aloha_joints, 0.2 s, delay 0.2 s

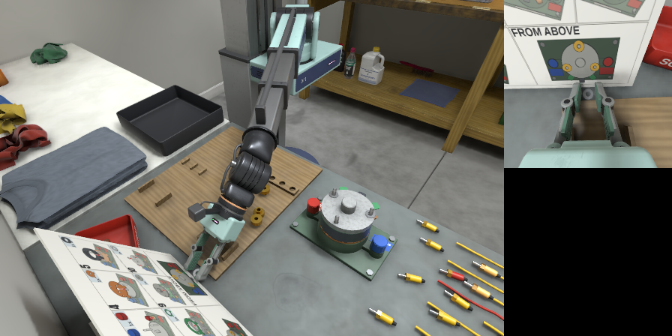R joints 60 86 160 160 -34 -43 -135, 440 -852 19, 1 -79 -62, -100 -2 0, 24. Torso joints 546. Camera 762 -977 581, -53 51 -68, 73 68 -6
[1.048, 1.497, 0.160, 0.160, -0.596, -0.752, -2.352, 0.24, 0.546]

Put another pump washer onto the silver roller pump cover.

[1.049, 1.496, 0.160, 0.160, -0.587, -0.750, -2.355, 0.19, 0.546]
